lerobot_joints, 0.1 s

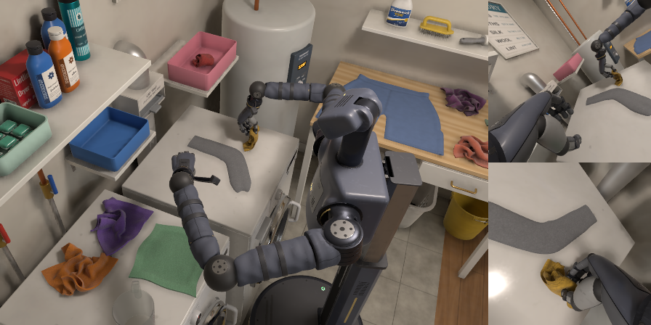R joints -41 72 36 99 75 -75 0, 336 -556 915, -45 2 -89, 89 -3 -45, 11, tips 16 35 124, 21 61 125, 4 61 125, -12 57 122, -27 58 109. L joints 79 21 -79 87 107 -38 -31, 540 -123 1092, 6 -43 -90, -12 89 -43, 41, tips 15 -19 124, 21 -75 126, 4 -75 126, -13 -75 122, -28 -78 110. Torso joints 745. Base. Camera 334 937 2224, 1 -70 -71, -100 -8 6
{"right_j1.pos": -41.4, "right_j2.pos": 71.9, "right_j3.pos": 35.8, "right_j4.pos": 99.2, "right_j5.pos": 75.5, "right_j6.pos": -75.1, "right_j7.pos": 0.3, "right_grip.pos": 11, "right_thumb_x.pos": 15.6, "right_thumb_y.pos": 34.8, "right_thumb_z.pos": 123.7, "right_index_x.pos": 21.1, "right_index_y.pos": 60.6, "right_index_z.pos": 125.1, "right_middle_x.pos": 3.9, "right_middle_y.pos": 60.9, "right_middle_z.pos": 124.7, "right_ring_x.pos": -12.4, "right_ring_y.pos": 56.6, "right_ring_z.pos": 121.7, "right_little_x.pos": -27.2, "right_little_y.pos": 58.0, "right_little_z.pos": 109.3, "left_j1.pos": 79.5, "left_j2.pos": 21.1, "left_j3.pos": -79.2, "left_j4.pos": 86.8, "left_j5.pos": 106.9, "left_j6.pos": -38.0, "left_j7.pos": -30.7, "left_grip.pos": 43, "left_thumb_x.pos": 15.1, "left_thumb_y.pos": -18.8, "left_thumb_z.pos": 124.5, "left_index_x.pos": 21.2, "left_index_y.pos": -74.9, "left_index_z.pos": 125.5, "left_middle_x.pos": 4.1, "left_middle_y.pos": -75.0, "left_middle_z.pos": 125.5, "left_ring_x.pos": -12.8, "left_ring_y.pos": -75.4, "left_ring_z.pos": 121.9, "left_little_x.pos": -27.7, "left_little_y.pos": -77.5, "left_little_z.pos": 109.5, "t1.pos": 744.9, "forward.pos": 0.0, "left.pos": 0.0, "turn_left.pos": 0.0}

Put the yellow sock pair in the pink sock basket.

{"right_j1.pos": -38.4, "right_j2.pos": 83.2, "right_j3.pos": 24.5, "right_j4.pos": 93.8, "right_j5.pos": 83.5, "right_j6.pos": -72.5, "right_j7.pos": -0.1, "right_grip.pos": 0, "right_thumb_x.pos": 15.6, "right_thumb_y.pos": 40.5, "right_thumb_z.pos": 121.9, "right_index_x.pos": 20.8, "right_index_y.pos": 58.0, "right_index_z.pos": 124.3, "right_middle_x.pos": 3.9, "right_middle_y.pos": 59.6, "right_middle_z.pos": 124.2, "right_ring_x.pos": -12.4, "right_ring_y.pos": 56.4, "right_ring_z.pos": 121.7, "right_little_x.pos": -27.5, "right_little_y.pos": 58.4, "right_little_z.pos": 109.3, "left_j1.pos": 79.4, "left_j2.pos": 21.1, "left_j3.pos": -79.1, "left_j4.pos": 86.8, "left_j5.pos": 107.0, "left_j6.pos": -38.0, "left_j7.pos": -30.8, "left_grip.pos": 43, "left_thumb_x.pos": 14.7, "left_thumb_y.pos": -18.3, "left_thumb_z.pos": 124.5, "left_index_x.pos": 21.2, "left_index_y.pos": -74.8, "left_index_z.pos": 125.5, "left_middle_x.pos": 4.2, "left_middle_y.pos": -74.8, "left_middle_z.pos": 125.5, "left_ring_x.pos": -12.7, "left_ring_y.pos": -75.4, "left_ring_z.pos": 121.9, "left_little_x.pos": -27.6, "left_little_y.pos": -76.9, "left_little_z.pos": 109.5, "t1.pos": 745.0, "forward.pos": 0.0, "left.pos": 0.0, "turn_left.pos": 0.0}
